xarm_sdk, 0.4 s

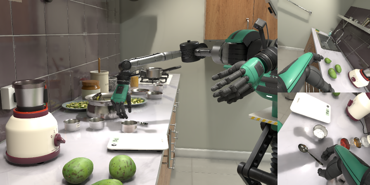R 331 -608 945, -36 -12 -92, 84 39 -38, 34, tips 14 22 125, 23 71 125, 6 71 125, -10 40 66, -22 39 60. L 441 7 1176, 55 -71 -44, -74 -66 15, 96, tips 15 12 123, 21 -106 124, 4 -106 125, -13 -107 122, -28 -104 102. Camera 1128 585 1318, -58 -80 -19, -81 59 0
right.set_servo_cartesian([331.2, -607.7, 945.3, -157.6, -2.5, 114.1])
right.set_gripper_position(300)
right.move_thumb(14.4, 22.2, 124.7)
right.move_index(23.2, 71.1, 125.4)
right.move_middle(6.3, 71.1, 125.2)
right.move_ring(-9.9, 39.9, 65.8)
right.move_little(-21.6, 39.3, 59.5)
left.set_servo_cartesian([441.4, 6.8, 1176.3, 160.7, -62.5, -31.0])
left.set_gripper_position(850)
left.move_thumb(15.0, 12.0, 123.1)
left.move_index(21.1, -105.6, 124.2)
left.move_middle(4.0, -106.2, 125.3)
left.move_ring(-12.6, -106.9, 121.5)
left.move_little(-28.1, -104.4, 102.2)

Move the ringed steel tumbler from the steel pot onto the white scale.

right.set_servo_cartesian([338.6, -636.9, 1022.5, -156.7, 4.4, 105.5])
right.move_thumb(14.6, 22.3, 124.7)
right.move_middle(6.3, 71.2, 125.2)
right.move_ring(-9.9, 39.9, 66.0)
right.move_little(-21.4, 39.1, 59.5)
left.set_servo_cartesian([441.3, 6.9, 1176.3, 160.7, -62.5, -31.0])
